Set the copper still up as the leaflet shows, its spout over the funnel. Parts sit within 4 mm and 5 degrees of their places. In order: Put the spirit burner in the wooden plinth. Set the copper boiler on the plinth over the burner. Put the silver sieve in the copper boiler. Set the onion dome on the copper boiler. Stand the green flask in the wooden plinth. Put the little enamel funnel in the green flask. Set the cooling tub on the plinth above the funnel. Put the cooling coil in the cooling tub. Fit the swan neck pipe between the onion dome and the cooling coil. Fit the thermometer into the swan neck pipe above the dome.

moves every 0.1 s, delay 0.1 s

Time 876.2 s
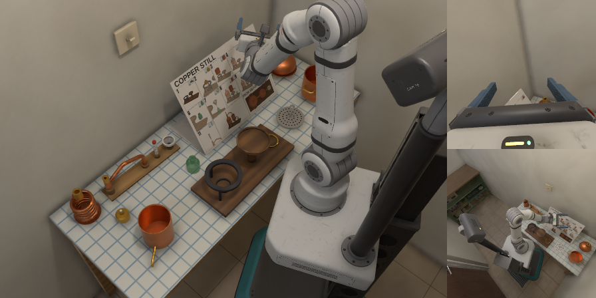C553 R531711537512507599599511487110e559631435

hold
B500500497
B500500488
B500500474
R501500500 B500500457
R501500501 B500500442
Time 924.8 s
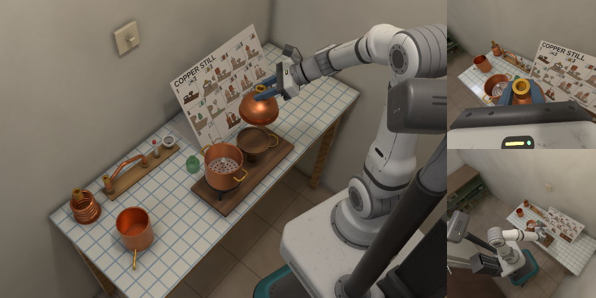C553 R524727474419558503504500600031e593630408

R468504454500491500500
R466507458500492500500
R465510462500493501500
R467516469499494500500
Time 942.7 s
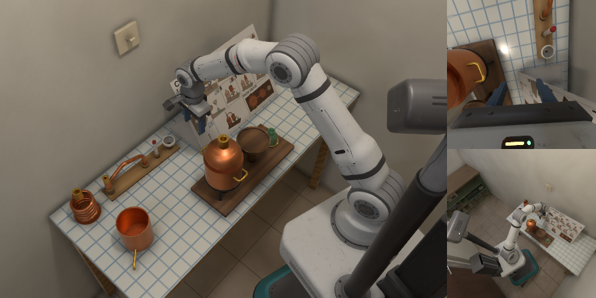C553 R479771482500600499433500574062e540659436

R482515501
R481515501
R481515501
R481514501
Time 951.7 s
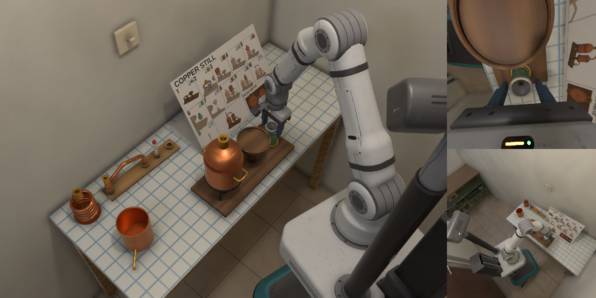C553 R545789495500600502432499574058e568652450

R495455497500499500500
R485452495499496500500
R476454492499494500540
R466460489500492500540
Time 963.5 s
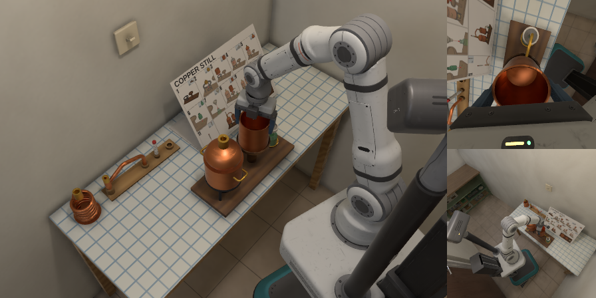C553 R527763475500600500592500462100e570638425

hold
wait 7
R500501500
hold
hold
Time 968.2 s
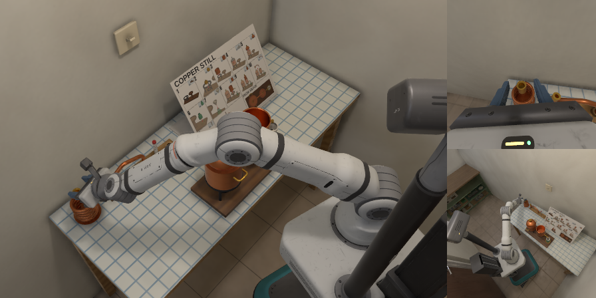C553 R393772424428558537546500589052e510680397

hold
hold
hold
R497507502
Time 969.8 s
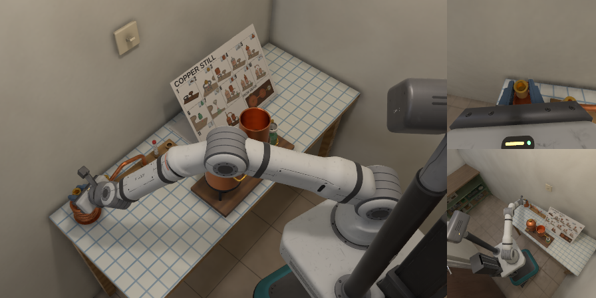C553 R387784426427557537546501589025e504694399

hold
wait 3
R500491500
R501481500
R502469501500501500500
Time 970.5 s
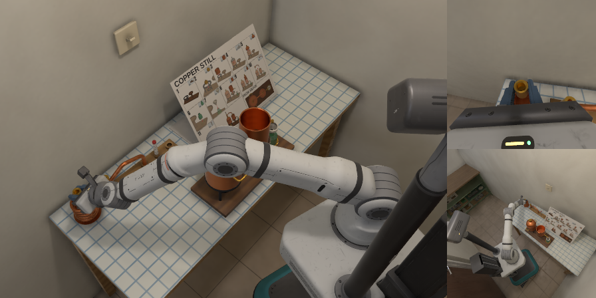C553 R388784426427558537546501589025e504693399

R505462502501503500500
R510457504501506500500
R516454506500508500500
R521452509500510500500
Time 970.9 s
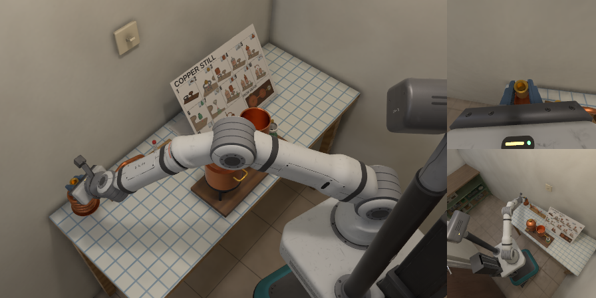C553 R390769427429558541550500587025e509683398

R526453511500512500500
R531456512500513500500
R535458514500514500500
R538461515500515501500
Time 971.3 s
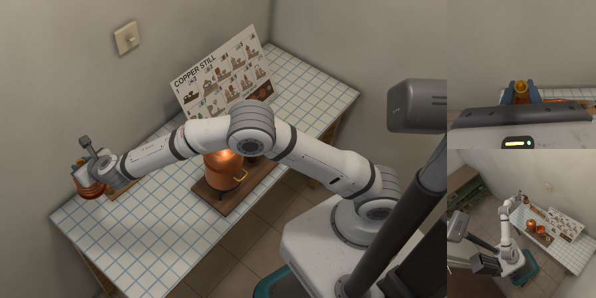C553 R400750432437558552563500577025e518669397

R540464516500516501500
R543467517500517500500
R545468518500518500500
R546471518500519500500
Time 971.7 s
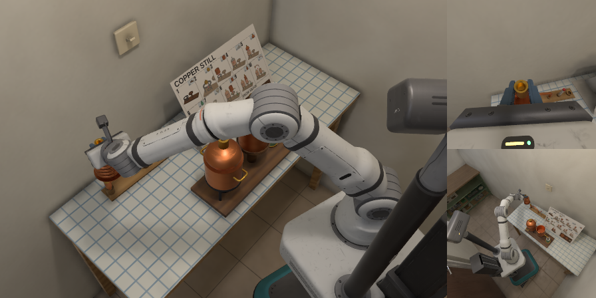C553 R417735439450558564579500561025e529657396

R547473518500519500500
R548475518501519500500
R549477519501519500500
R550479519500519500500
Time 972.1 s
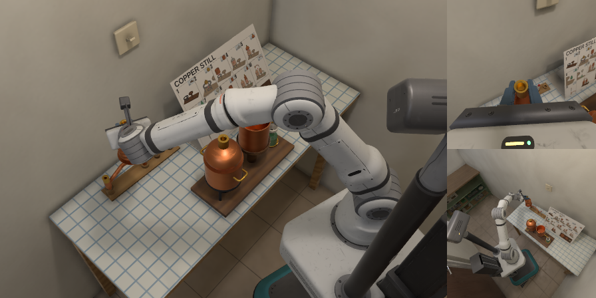C553 R437723446469558576592500538025e539648397

R551480519500519500500
R552481519501519500500
R552483518501519500500
R552485518500518500500
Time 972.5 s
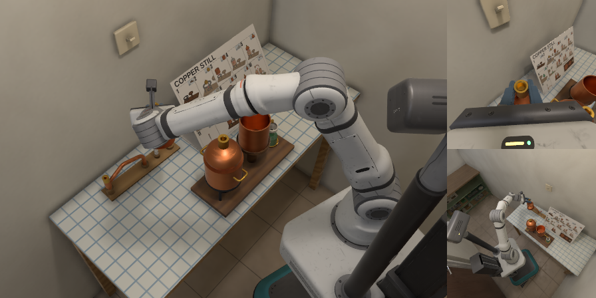C553 R458715454490558581599500512025e548642398

R553486519500518501500
R554488519501518501500
R553490518501518500500
R553492518500517500500
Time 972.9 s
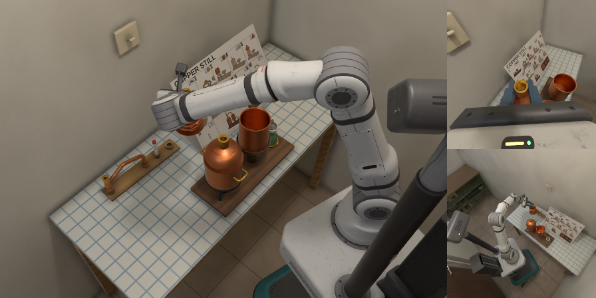C553 R481709462511558581599500487025e558637400

R553493518500516500500
R554496518501515500500
R553500518501513500500
R552505518501512500500
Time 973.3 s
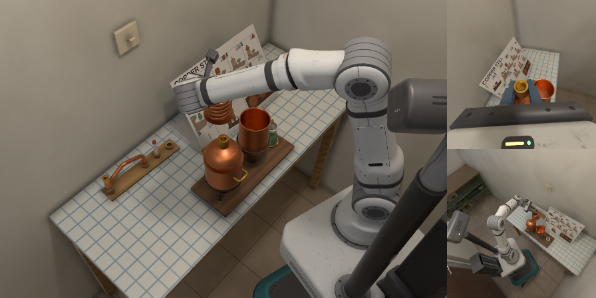C553 R503707469529558576593500464025e567634402

R550509517501511500500
R542515514500509499500
R533521511500507499500
R520523508
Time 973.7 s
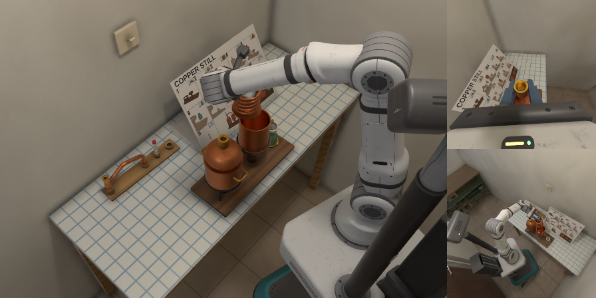C553 R524711476541557571587500450025e575632403

R510522504
R503514501
hold
hold
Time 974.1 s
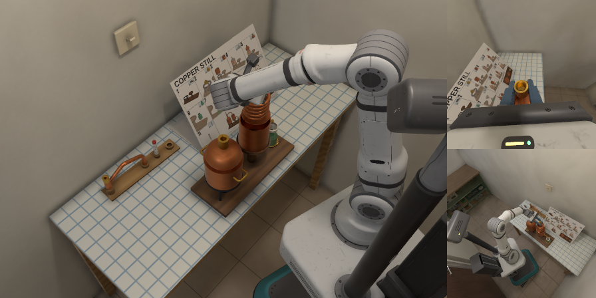C553 R530720478543557570585500447025e573633405

hold
R500507500
R499516500
R499524501
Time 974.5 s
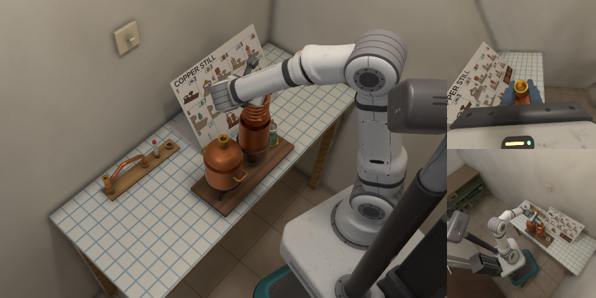C553 R529722478543557570585500448025e572633405

R500529500
R500531500
R500531499
R500531499
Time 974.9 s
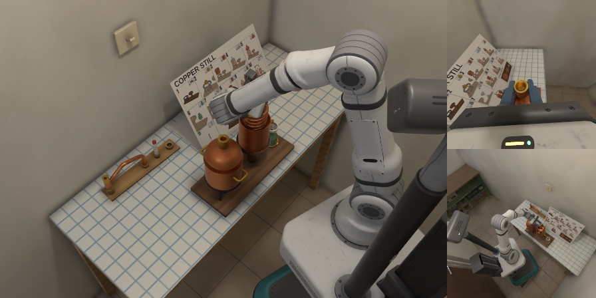C553 R529733478543557570585500448025e565636409

R500530500
R500527500
R500522500
R500517499
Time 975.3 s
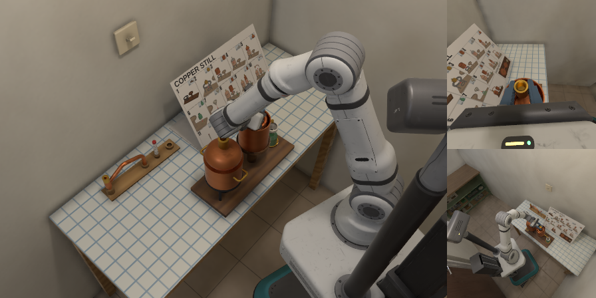C553 R529747479543557570585500448025e556640413

R501512499
R500506500
hold
hold
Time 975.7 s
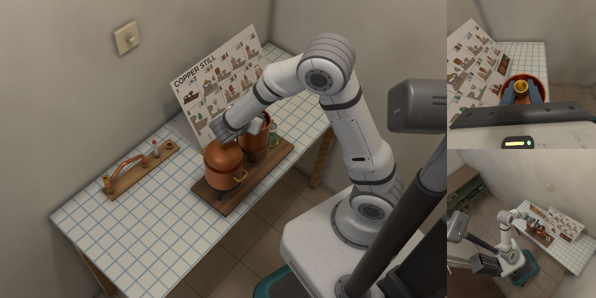C553 R529751478543557570585500448025e553642414

R500499500
hold
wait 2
R500500500500500500515
hold
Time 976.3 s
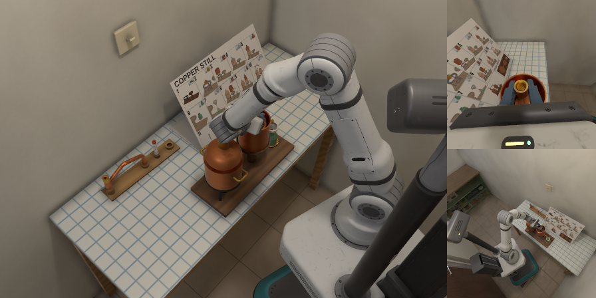C553 R529751478543557570585500448025e553642414

hold
hold
hold
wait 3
R497489494
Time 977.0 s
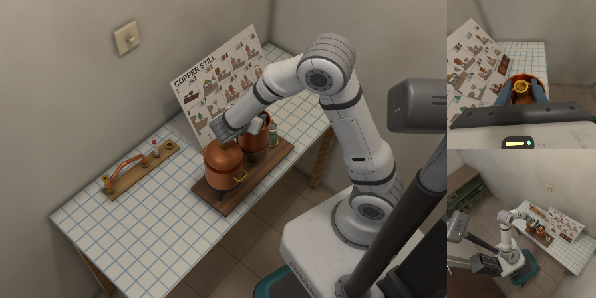C553 R529751478543557570585500448040e553642414

R493478489
R485470484500497502500
R475470483499493504500
R460482483495485505500
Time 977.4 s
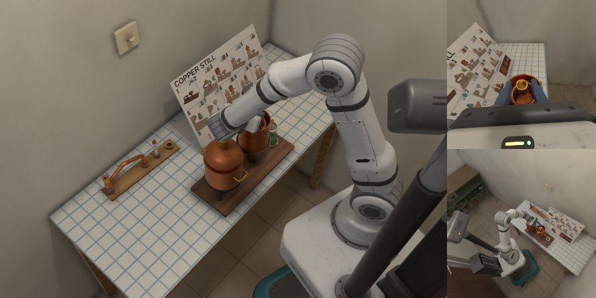C553 R526744474541557571586501449040e557639410

R447497484490478504494
R441508485488473502500
R441513485487471501500
R443516486488469501500
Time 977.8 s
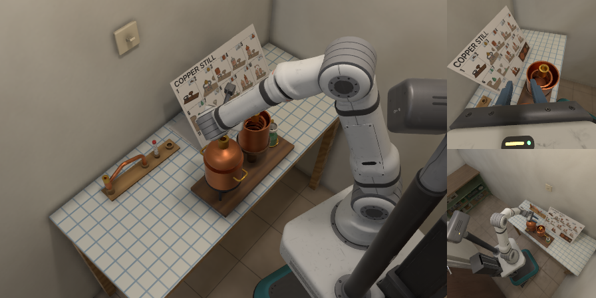C553 R506741468517568571597501475034e560637405

R446517487489468501500
R448518488490468500500
R450518488491468500500
R451518488493467501500
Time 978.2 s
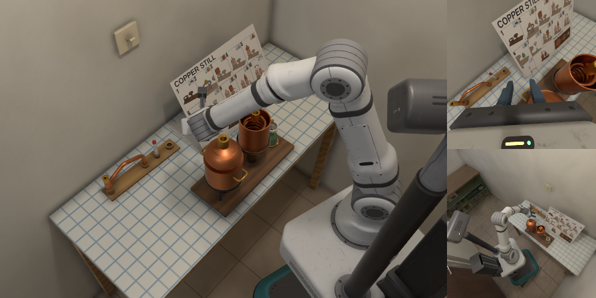C553 R482747462487579560598501520034e556639406

R451518488495466503500
R452519488497467504500
R452520488499467505500
R451520489500467506500
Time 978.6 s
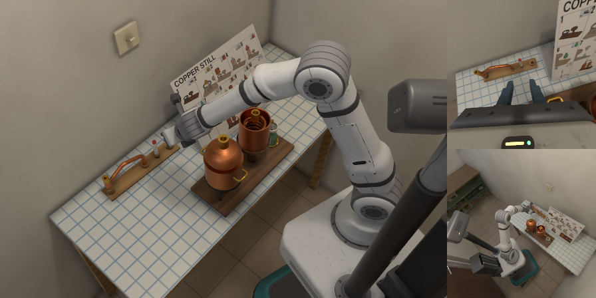C553 R461755456460582541577506563034e549643410

R452520488501468507500
R459518490502473507500
R466516492503479507500
R470514493503482507500
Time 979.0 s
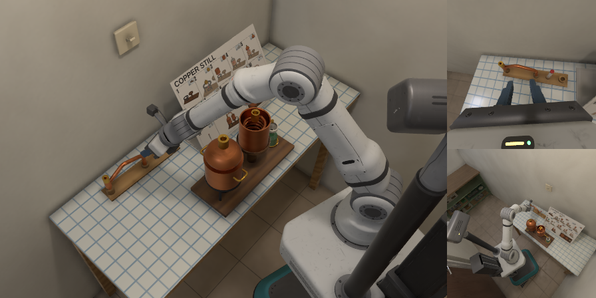C553 R442763451440577520542510590034e539651416

R465517492504480509500
R456523490505477511500
R453527490506477512500
R457528491506481512500
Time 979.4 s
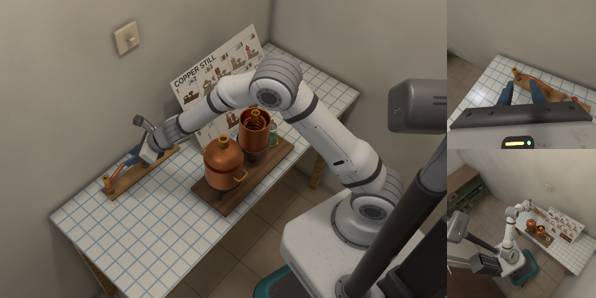C553 R426770447427568504512507599034e528662421

R466526493504487509500
R475525495502492505500
R485519497
R494509499500499501500
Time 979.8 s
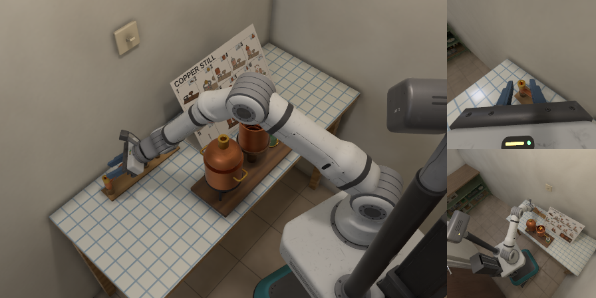C553 R411782444419558492491501600034e517679425

hold
hold
hold
R497506499
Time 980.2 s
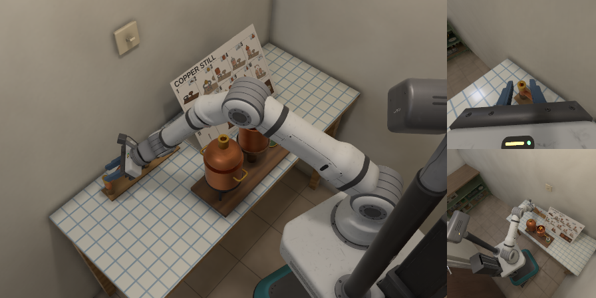C553 R410784444419558491490501599034e516682426

R493512498500500501500
R491517498
R491516499
R493515499
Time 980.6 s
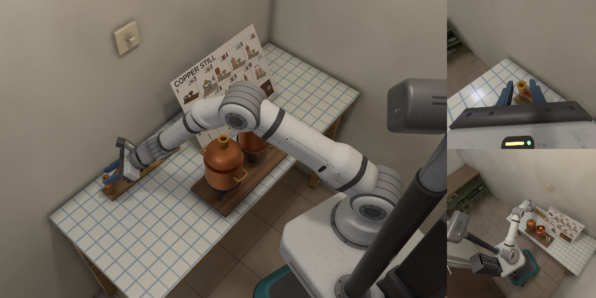C553 R408788443418557491490501599034e513686426

R494511499
R497506500
R499501500
hold
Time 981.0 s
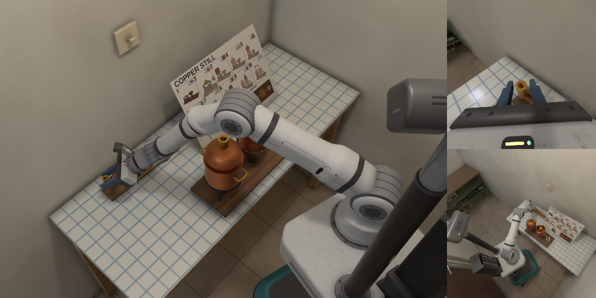C553 R405793443418557491490501599034e511691426

R500500500500500500481
hold
hold
hold
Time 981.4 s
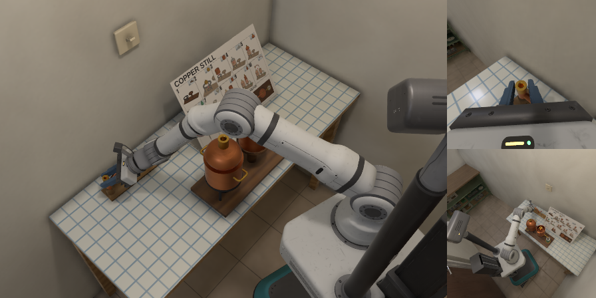C553 R405793443418557491490501599023e511691426

hold
hold
R500491500500500500493
R501481500500500500504
R506472500
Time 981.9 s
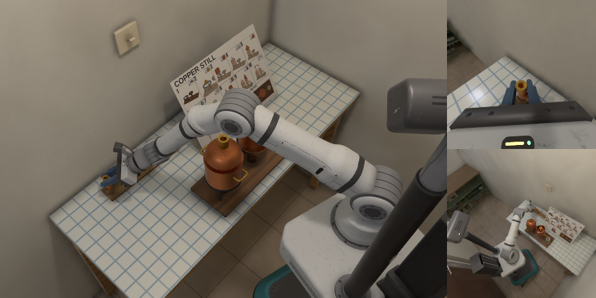C553 R404792443418557491490501599021e511690426

R512467500
R521463501
R529462501
R535462501
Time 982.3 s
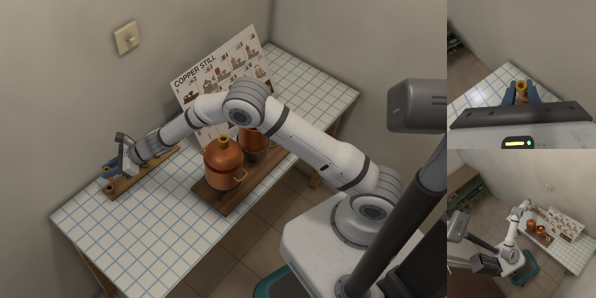C553 R409779443418557491490501599021e517678425

R538463501500499500500
R540464501
R541465501
R541466502500499499500
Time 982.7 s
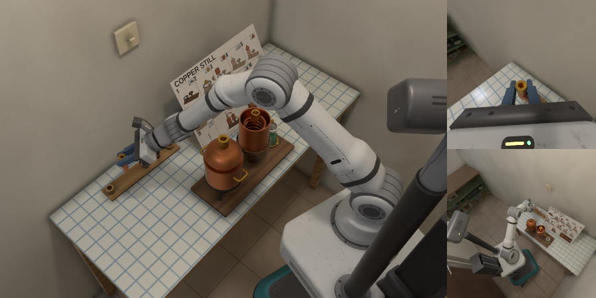C553 R425763444418557490489501599021e530661423

R542467502
R543468502500498500500
R543468501
R544469501
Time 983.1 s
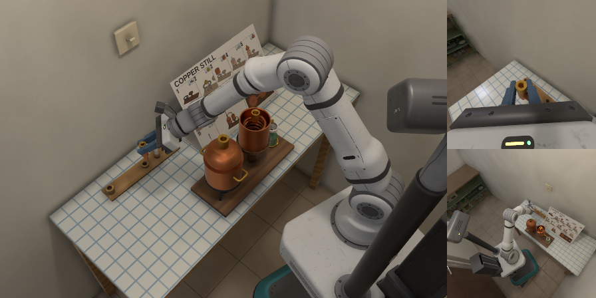C553 R443749444418557489488501599021e546647421

R544470501500499499500
R545471501
R546472502
R546472502500499500500
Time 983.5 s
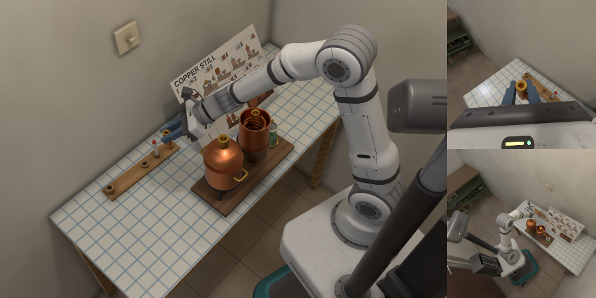C553 R462737445419557488487501599021e564637415

R546473502
R547476502
R547479502500499499500
R544485502
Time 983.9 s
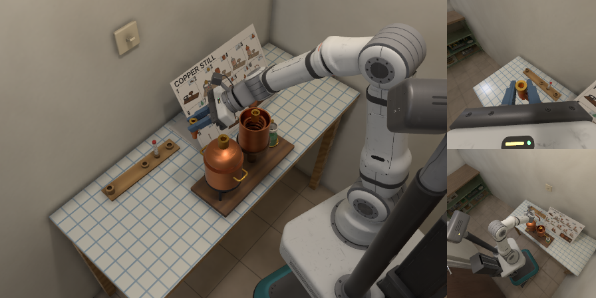C553 R481725446419557488486501599021e582631407

R539492502
R528503502
R517511502
R507510501500499500500
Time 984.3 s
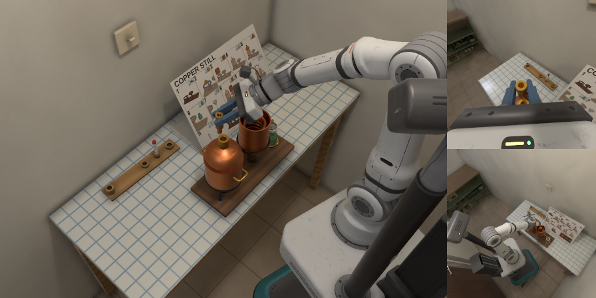C553 R498722446419557487485501599021e592629400

hold
R501500500
hold
hold
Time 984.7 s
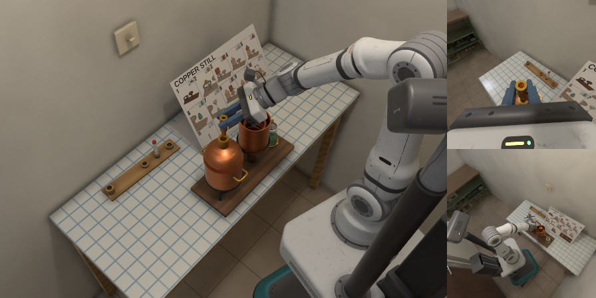C553 R500724446419557486484502599021e592629401

hold
R500507499
R500513499
R499517500
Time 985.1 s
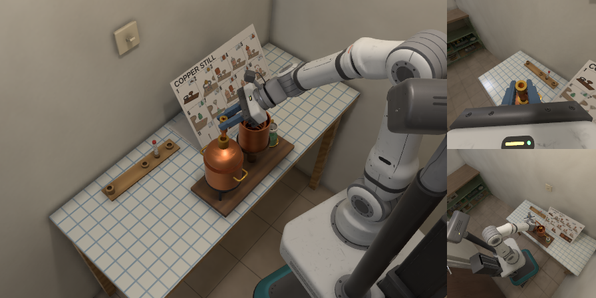C553 R500726446419557486484501599021e591629401

R500516500
R500513500
R500509500
R500505500
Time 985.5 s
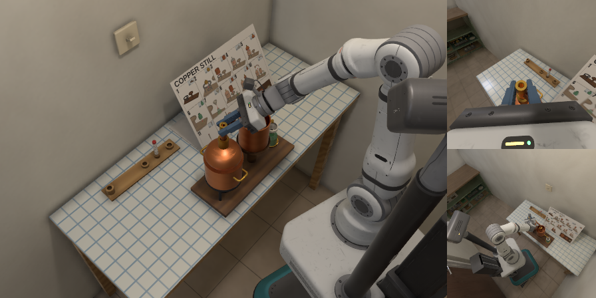C553 R499732446419557486484501599021e587630406

hold
hold
R501500500500500500510
hold
hold
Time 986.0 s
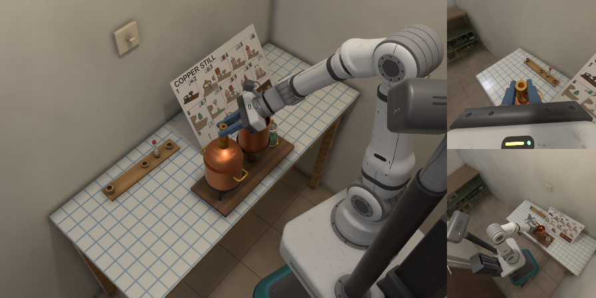C553 R499733446419557486484501599021e587630407

hold
hold
hold
R505488501
R509477502
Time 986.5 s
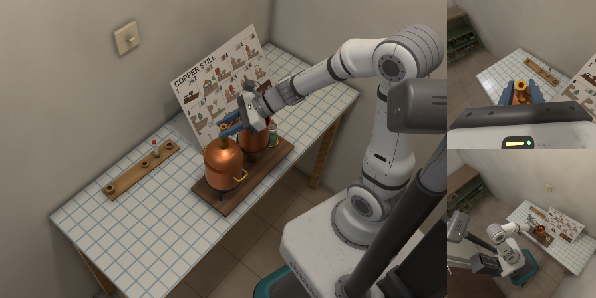C553 R500733446419557486484501599031e587630407

R504470505502500501500
R490473510502501500500
R470485515501504497500
R456499518500508495509
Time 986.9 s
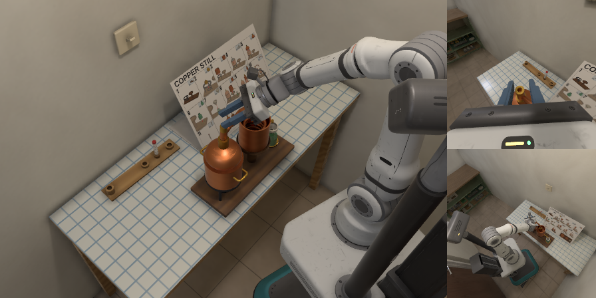C553 R500723449419557488485500599031e592629400

R451510519498512494500
R453515519497515493500
R458517517498517493500
R463518515498518494500
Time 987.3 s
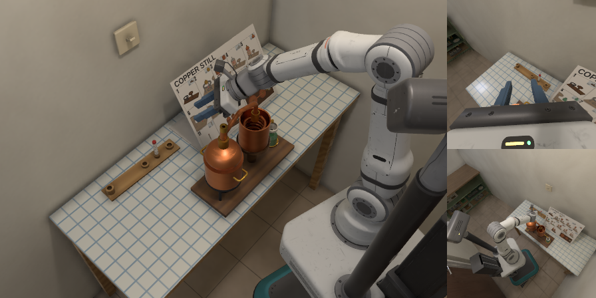C553 R481725456423564499500502600040e581631408

R467520514498519495500
R470521514498519496500
R473522513499519498500
R475523512500519498500
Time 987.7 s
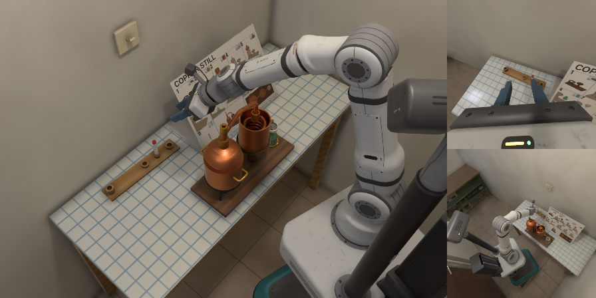C553 R466734463431570516527504596040e568635413

R478525512500520498500
R479526512500520499500
R481527511501519500500
R482528511502519501500
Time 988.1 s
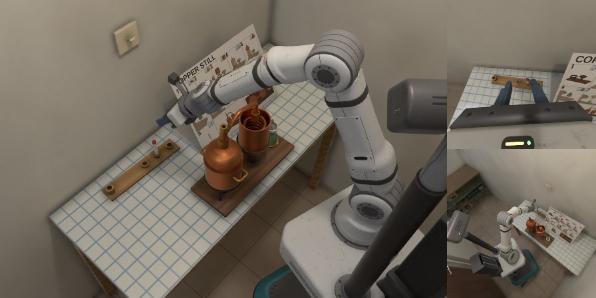C553 R456744468440572535554504584040e555641415

R483530510503519502500
R484534510503519502500
R486537510503518502500
R489541510504518502500
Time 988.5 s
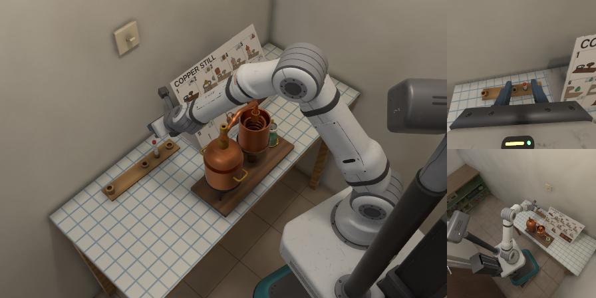C553 R449758473451570553575502566040e539651417

R492543509505516503500
R494543507505513502500
R496537506503509501500
R498530505501505500500
